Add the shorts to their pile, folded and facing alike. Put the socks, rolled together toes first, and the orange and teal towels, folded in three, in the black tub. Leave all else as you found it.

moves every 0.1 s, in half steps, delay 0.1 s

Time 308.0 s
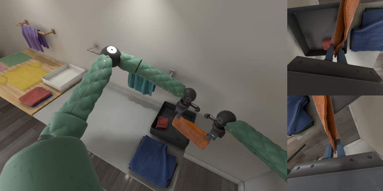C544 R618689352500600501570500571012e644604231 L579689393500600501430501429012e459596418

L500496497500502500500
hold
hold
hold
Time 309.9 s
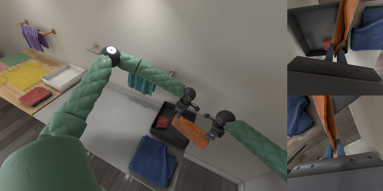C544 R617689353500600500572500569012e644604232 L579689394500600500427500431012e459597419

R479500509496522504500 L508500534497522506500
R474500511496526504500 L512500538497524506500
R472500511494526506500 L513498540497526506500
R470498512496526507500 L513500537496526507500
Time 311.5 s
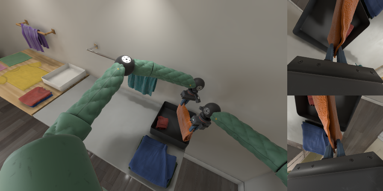C544 R595691367480598499598520504012e640607249 L593691424480598499402480496012e479606414

R468500528500526508500 L518498524501526507500
R465500530501526507500e488512537 L518500524501528507500
R467500532501526507500 L518500524503528509500
R467498532501526507500 L518498522503526509500
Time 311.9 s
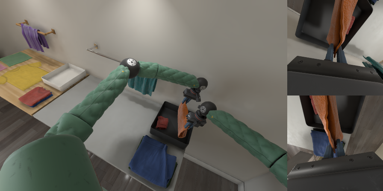C544 R588692373474597504596526486012e638608253 L597692429475597504404475514011e487608411

R467500532501528507500 L518498519503526506500
R468498533503528506500 L517500517503526506500
R473498532503524506500 L512500516503524506500
R474498528503520506500 L512498513503522506500
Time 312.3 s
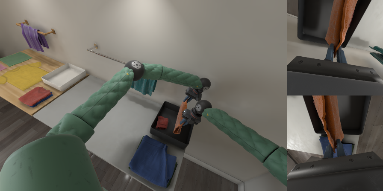C544 R582693381471595510590530468012e636608258 L601692434471595510410470531011e493609407

R480500522504516504500 L510498510504518504500
R486498514503510503495 L506498506503512503500
R491498505501506501495
R496496501500502500495
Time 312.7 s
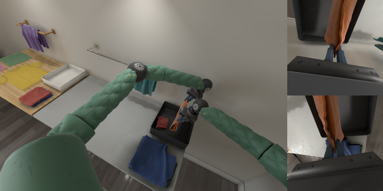C544 R578693386470594515584534458010e635609261 L603693436470594516416466542011e497609405

hold
hold
hold
hold
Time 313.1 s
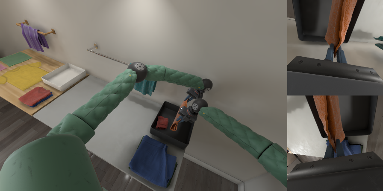C544 R578693386470594515584534458009e635609261 L603693436470594516416466542011e497609405

hold
hold
R501498496 L500496497
hold
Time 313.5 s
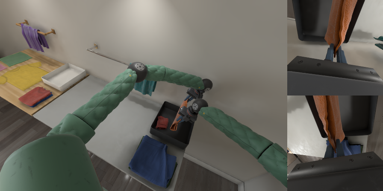C544 R578693386470594515584534458009e635609262 L603693436470594516416466542011e497610405

hold
hold
hold
hold
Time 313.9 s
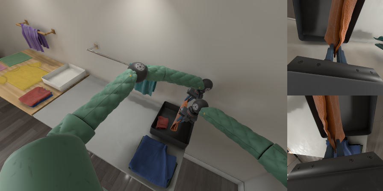C544 R578693386470594515584534458009e635609261 L604693436470594516416466542011e497610405

hold
hold
hold
hold
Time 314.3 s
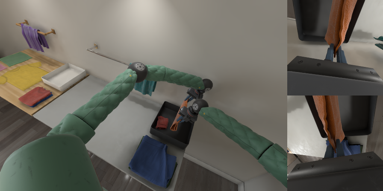C544 R578693386470594515584534458009e635609261 L604693436470594516416466542011e497610405

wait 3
R494502500 L496502499
R493508501 L493510501
R490518504501502501500 L489518503
R487524507 L486526505
R486532505 L487532507500500503500
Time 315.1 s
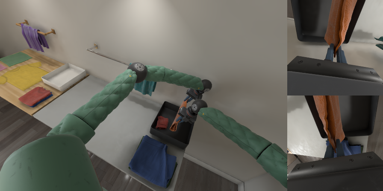C544 R577695386470594516584534458009e635610262 L603695437470594516416466542011e497611406

R487534504 L489536505e526536486
R490538504501500501500 L491538503
R491538503 L493536501
R494538500e493534521 L493536501
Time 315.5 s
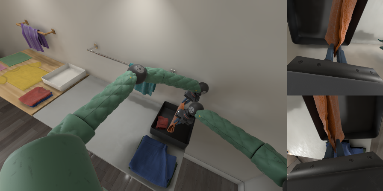C544 R575703388469594516584535458009e634615265 L601703438469594516416465542011e497614406

R496536501 L496536501
R497536500501502501500 L496536501501500501500
R499538499 L497538497
R500538497500500500500 L500538497500500500500
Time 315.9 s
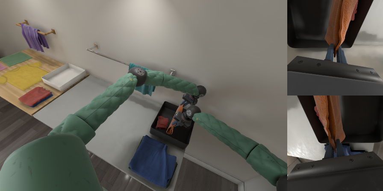C544 R574711389469593516583535458009e634619267 L600711439468594516416465542011e498619406

R501536496499500499500 L504538496500500497500
R504538493497500497500 L507538493499500496500
R510538490497500494500 L510538490497502494500
R514536492497500494500 L513534490497502494500
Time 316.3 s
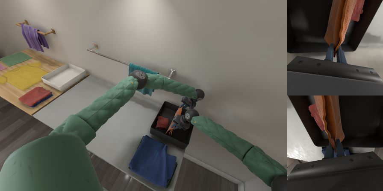C544 R575720388469594515584534457009e633623268 L601720438469594515416466542011e499624405

R517534489497502494500 L517534489497500494500
R522532485496502493500 L520532486497500491500
R526528484495500489500 L524528485495500489500
R529524484493500487500 L527522482493500487500
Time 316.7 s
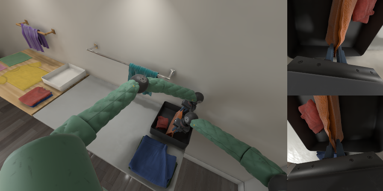C544 R579728386473595513585530456009e633626268 L605728436474596513415471543011e501630404

R530524482493500487500 L531524481493500487500
R534524481493500487500e491506517 L533522482495500486500
R533524482495500486500 L531524481495500486500
R530526482495500486500 L529526481493500487500
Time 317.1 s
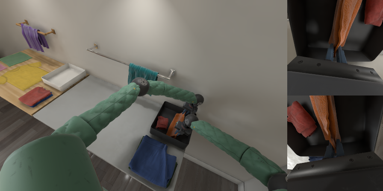C544 R585734383482598509587521456009e633624269 L611733433482598508412480544011e503635402

R527528482493500487500 L526528484493500487500
R524530485493500487500 L524528485495500486500
R523530486493500487500 L522532485495500486500
R519528488493500487500 L521528488495500489500
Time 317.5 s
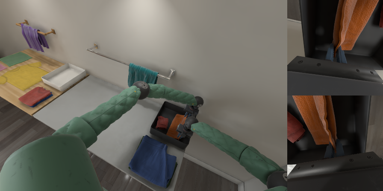C544 R592740380491599505589511455008e632624271 L617740430491600504411490545011e504640401

R517524489495500489500 L517524489495500489500
R513520490496500490500 L513516490496500490500
R509512492 L507510493
R503504494499500496500
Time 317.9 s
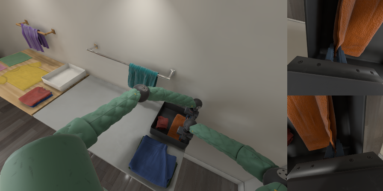C544 R596746378498600501589502455008e630624274 L621746428499600500411499545011e504645400

R500500497 L500500497499500499500
L499496499
hold
hold
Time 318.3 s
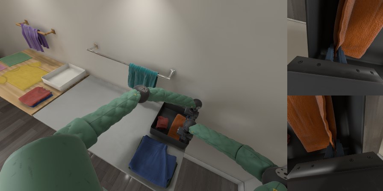C544 R596747378500600501589501454008e630624274 L622747428500600499411500545011e505646400

hold
hold
hold
R499498499499500499518 L499496499501500499515
hold
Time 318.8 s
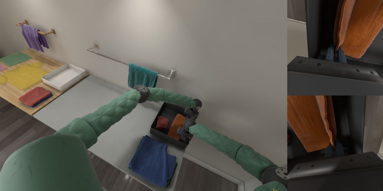C544 R596747378499600500589501454008e630624274 L622747428500600499411500545011e505646400

hold
hold
L497496497
hold
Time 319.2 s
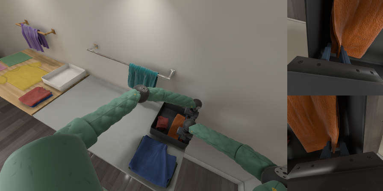C544 R596747378500600500589500454026e630624275 L622747428500600500411500545026e504646400

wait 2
R503492494 L501492496
R507486493 L506486494
R511478492501500501500 L510478493
R511472492 L509472495501498501500
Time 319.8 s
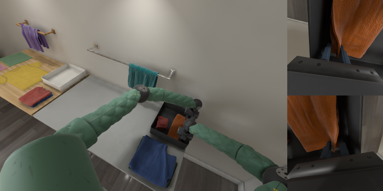C544 R597746377500600500589500454026e630623274 L622746427500600500411500545026e505646400

R507464493 L506462494
R501458496 L501456496e527492482
R499454499 L497452500
R497454500e497486503 L497452500
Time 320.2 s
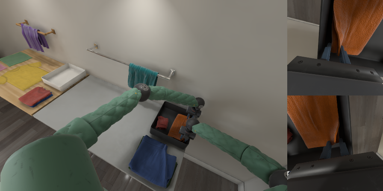C544 R599740376499600500589501455026e632620271 L624740427499600500410499544026e506642400

R494454500 L497452500
R494452500 L496454499
R493456498 L492456500
R493456498 L489454500
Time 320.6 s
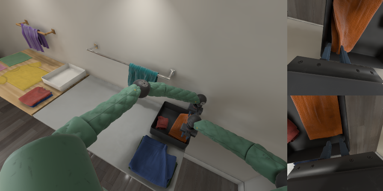C544 R598732376499600500589501454026e632614269 L624732427500600500410500545026e504636402

R490458498 L487456498
R489464497 L489464497
R490474498 L492472500
R494480500 L494480500
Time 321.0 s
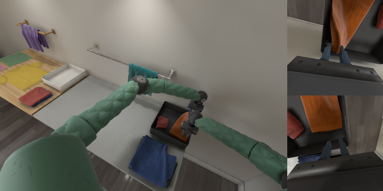C544 R597723376499600500589501455026e632610268 L622723426500600500410500545026e501631404

L496488499
R499494499
hold
R497496497
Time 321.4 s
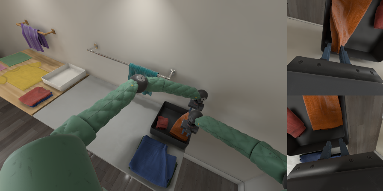C544 R596721376499600500589501455026e632609268 L621720427500600500410500544026e500630405

hold
hold
hold
hold
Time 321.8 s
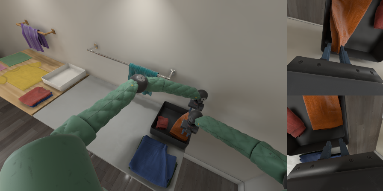C544 R596720376499600500589501455026e632608267 L621720427500600500410500544026e500630405

hold
R497502500501498499503 L491496503500502503500
R494506503501498499507 L483494508503502506500
R490512507 L474492514507500510500
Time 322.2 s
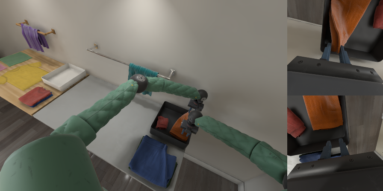C544 R596721376500600501589501455026e632609268 L620720427498600500411498545026e500630405

R490516510499500499511 L470492518507500513500
R488522514 L466494519508500517500
R486526517500500500508 L464496521510502519500
R485528520e481534541 L464500521510502519500
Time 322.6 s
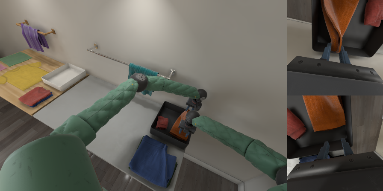C544 R594725379500600500589500455048e630611271 L614720431488599506412487545026e500628405

R488528522500500500507e481534538 L463504522507500516500
R490526524 L471510516507500513500
R494528523 L480516511507500510500
R495526518 L496524501503500503500
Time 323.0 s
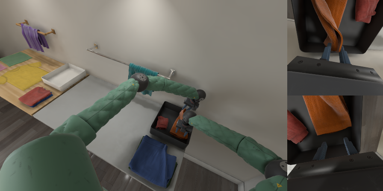C544 R592732384500600500589500455055e628615277 L608722435478597511414475544026e501627404

R498522516501500499503 L507528499499500496500
R500520511 L516532493495500491500
R501518510 L523534489496500490500
R500518508 L524538485496500490500
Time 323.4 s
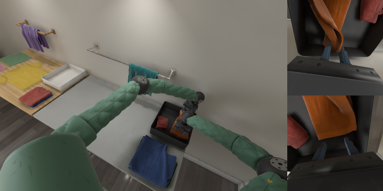C544 R592737388500600500589500455058e625619281 L610729435481598509413479545026e502631403

R498516507 L524536485496500490500
R500518506 L521534488495500489500
R501518504 L523534486493500487500
R500518503 L520532486493500487500
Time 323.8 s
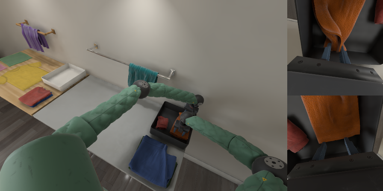C544 R592741389500600500590500455058e624623283 L616737433488599506412487545026e504638401

R499516501 L519532485493500487500
R500514500 L520526486496500487500
R500512500 L519524488496500490500
R499508499 L514516489497500491500
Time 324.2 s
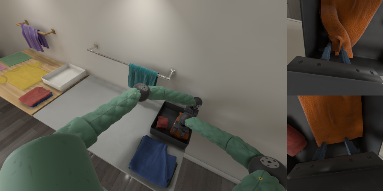C544 R592745390501600500590500455058e623626284 L620744431497600501411496546026e505644400

R499504499 L509510492497500494500
hold
hold
hold
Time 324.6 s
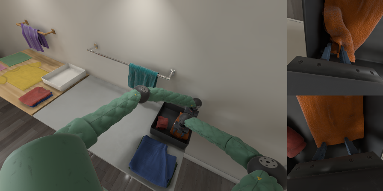C544 R592747390501600500590500455058e623627284 L622746430500600499411500546026e505647399

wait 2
R500500497
hold
R497500497
R499500499
hold
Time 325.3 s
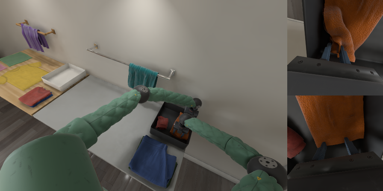C544 R592747390501600500589500455058e623627284 L622746430500600499411500546026e505646399

R500500497
R499500499
R499502499
hold
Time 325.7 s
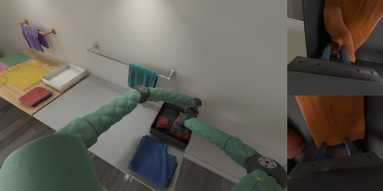C544 R592748390501600500590500455058e623628284 L622746430500600499411500546026e505646399

R499500496
R496500493
R492500489
R489498486
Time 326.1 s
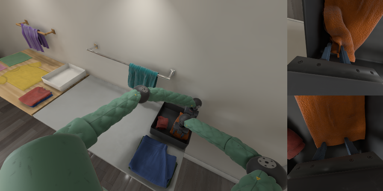C544 R592748390501600500589500455058e623628284 L622746430500600499411500546026e505646399

R489498486
R489498486
R489500486
R489500486
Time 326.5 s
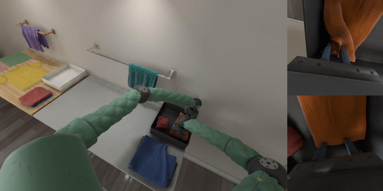C544 R590748387501600501589500455058e624627283 L622746430500600499411500546026e505646399

R489498486
R489498486
R489500486
R488500487
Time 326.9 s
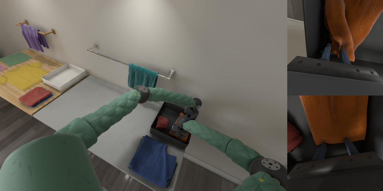C544 R588749385501600501590500455058e624627283 L622746430500600499411500546026e505647399

R488498487
R489498486
R490498487
R493498490
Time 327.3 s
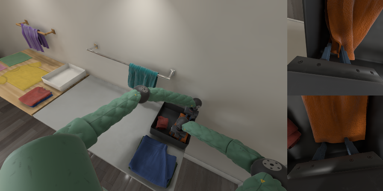C544 R586749383501600501590500455058e625626282 L622746430500600499411500546026e505647399

hold
R499498499
hold
R499496499500500500503
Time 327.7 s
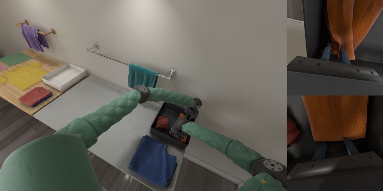C544 R585749382501600500590500455058e625626281 L622746430500600499411500546026e505647399

R499492499 L499494499501500499500
R499484499500502500505 L499492499
R501478499 L499490499
R504474501499500501506 L499488499
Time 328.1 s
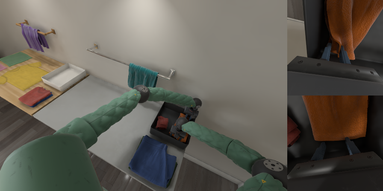C544 R585748382501600500589500455063e625625281 L622746430500600500411500545026e505646400

R507478504499500501500 L499486499
R511484509500500500508 L499484499501498499500
R518490513 L499486499
R524494519500500500508 L499486499
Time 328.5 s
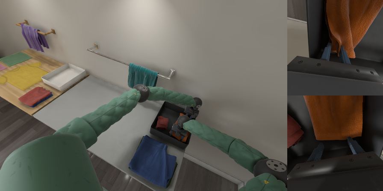C544 R587744383500600500589500455077e626624281 L622744430500600500411500545026e504645400

R524496522 L499486499
R521498519 L499486499
R515504513 L497486497
R510512507 L497486497
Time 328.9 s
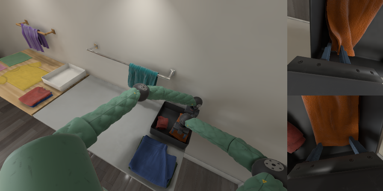C544 R591744387500600499589500455085e625625282 L622742430501600500411501545026e504644401

R504514504
R501512501 L499492499
hold
R500500497
